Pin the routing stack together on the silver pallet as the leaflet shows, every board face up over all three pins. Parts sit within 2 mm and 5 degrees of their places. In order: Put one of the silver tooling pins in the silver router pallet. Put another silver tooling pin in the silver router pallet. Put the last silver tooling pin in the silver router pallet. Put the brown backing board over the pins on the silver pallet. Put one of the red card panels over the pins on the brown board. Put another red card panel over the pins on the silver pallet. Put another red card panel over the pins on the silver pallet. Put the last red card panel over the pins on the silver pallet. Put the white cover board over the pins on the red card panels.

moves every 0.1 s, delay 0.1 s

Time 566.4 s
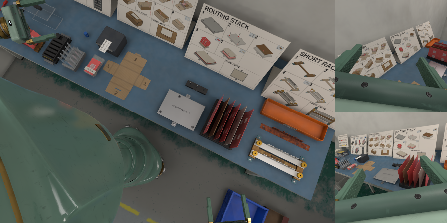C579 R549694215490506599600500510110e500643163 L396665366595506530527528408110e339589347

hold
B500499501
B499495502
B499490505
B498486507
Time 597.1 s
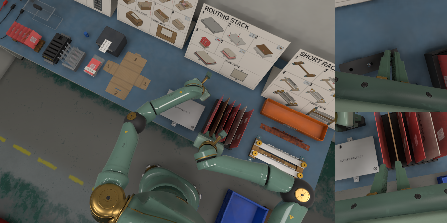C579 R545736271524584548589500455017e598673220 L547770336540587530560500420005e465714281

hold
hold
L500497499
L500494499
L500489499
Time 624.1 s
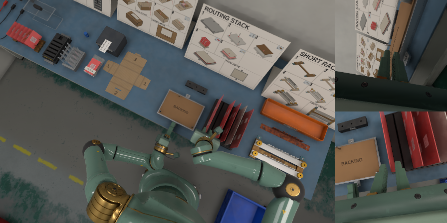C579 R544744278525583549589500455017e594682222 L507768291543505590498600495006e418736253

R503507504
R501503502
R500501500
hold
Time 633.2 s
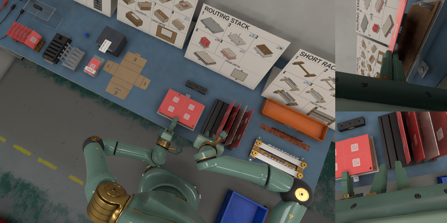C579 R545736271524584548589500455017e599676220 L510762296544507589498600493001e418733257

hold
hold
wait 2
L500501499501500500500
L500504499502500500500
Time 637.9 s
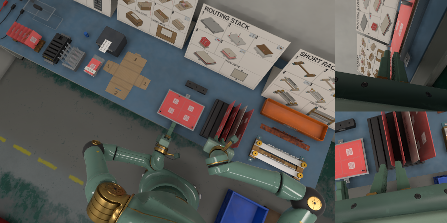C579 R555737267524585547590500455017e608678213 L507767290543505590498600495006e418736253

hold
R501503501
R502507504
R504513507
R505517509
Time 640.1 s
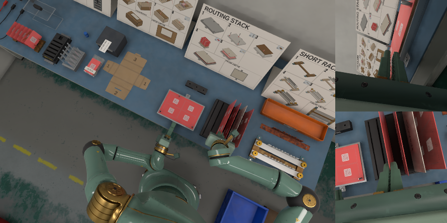C579 R558740273524585547589500455001e608681213 L507767290543505590498600495006e418736253

R500452501 L501494498501503496522
R500448501 L502489497502506492500e496493506
R500449501 L503484495503508488500e495491507
R498455501500498502500 L504481495504509486500
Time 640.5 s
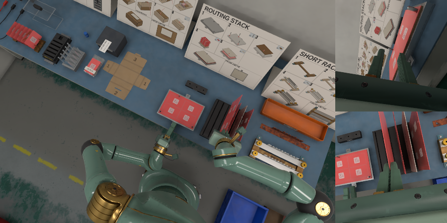C579 R558720273524585547590500455001e608667212 L508763289550498586509600498028e416734255

R495463501499497505500 L504480494504510485500
R492476501497495508500 L504479494504511485500
R489486501496493511500 L503479495504511485500
R487493501495492513500 L503479495504510484500
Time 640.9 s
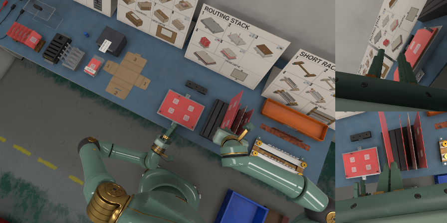C579 R555709273510589545592508462001e610664209 L509754286561481577530595500028e414731257

R486495502495492514500 L503479494504510484500
R485496501495492514500 L502479493504511485500
R485495501495491514500 L502479494504511485500
R485495501495491515500 L502479494504510484500
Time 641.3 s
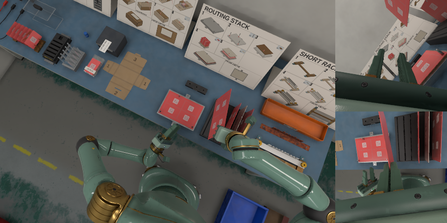C579 R549707274487592538593525472001e612669209 L510746284565463566550586498028e413729258

R485496500495492515500 L502479494504510484500
R486495500495492514500 L502479493504510485500
R485494500495491514500 L501479493504510485500
R485494500495491515500 L501480494505510485500
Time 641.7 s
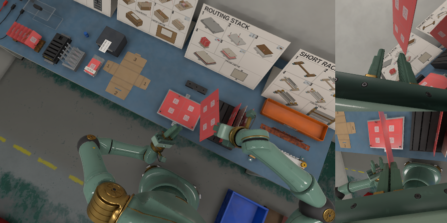C579 R543705275463589527589542481001e612675210 L511737281564446554568573494028e414730258

R486495500495492515500 L501482495504509486500
R487495500495492513500 L501486496503507490500
R488495500495493512500 L500490496502505493500
R490495499497495509500
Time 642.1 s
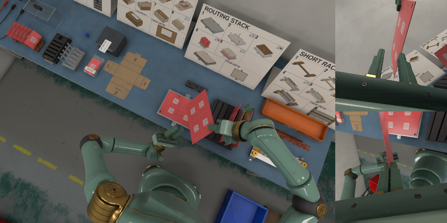C579 R537703275444581515580558487001e610681212 L512731279560434545577562489028e417730259

R494496499498497506500
R497498499499498503500
hold
hold
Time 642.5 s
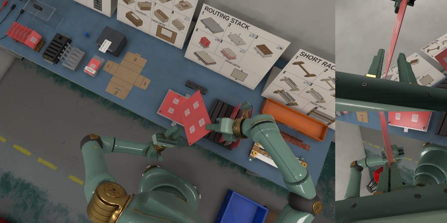C579 R536702275439578512577562488001e609683212 L512731279560433544578562488028e417731259

hold
L502498500
L505496501
R500499500501500501500 L508494503501500500500e507499507
L510492504
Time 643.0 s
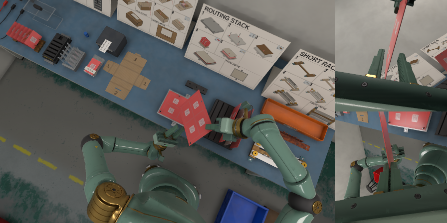C579 R536702275438578512577563489001e609683212 L513730280560433544578562489028e418730260

L511490505501501500500
R499499499500500500500 L509490505
L506493503
L503496502
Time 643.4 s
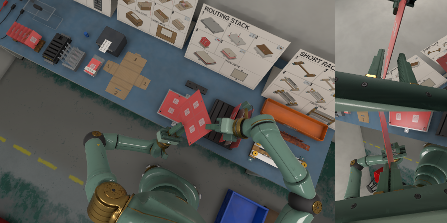C579 R535702275438578512577563489001e609683212 L517726282560432543578562489028e420730263

hold
L500499500
L500499499500500500472
hold
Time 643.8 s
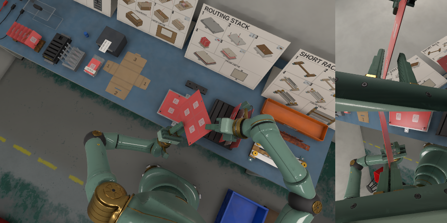C579 R535702275438578512577563489001e609683212 L518726282560433543578562489007e420730263

hold
hold
R500500500500500500516
hold
hold
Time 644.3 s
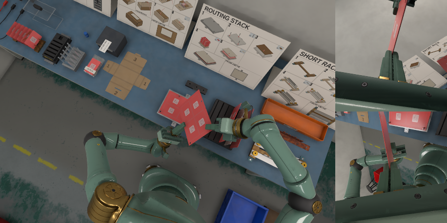C579 R536702275439578512577563489017e609683212 L518726282560433543578562489001e420730263

R500499499
R500498499
R504494499
R508490498 L500500500500499500500
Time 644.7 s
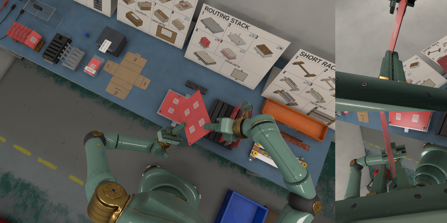C579 R536701275438578512577563489017e609682212 L518726282560433543578562488001e420730263

R514486496501501498500 L500503501499498503500
R518486494502502496500 L499506503499496506500
R520492493503505492500 L498510505498494510500
R519501492504507488500 L497513506497492513500
